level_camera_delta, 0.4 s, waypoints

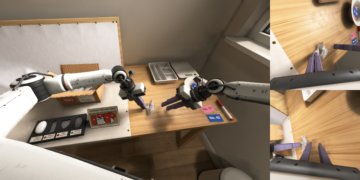R 180 495 319, -54 82 19, 77 58 -26, 30. L 51 502 322, 46 89 -6, 88 -47 -12, 2. Base. Head 15 48. Camera 529, 0 74 67, 100 0 0

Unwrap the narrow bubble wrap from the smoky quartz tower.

R455490503499494498500 L500500500500500500499 B500500500
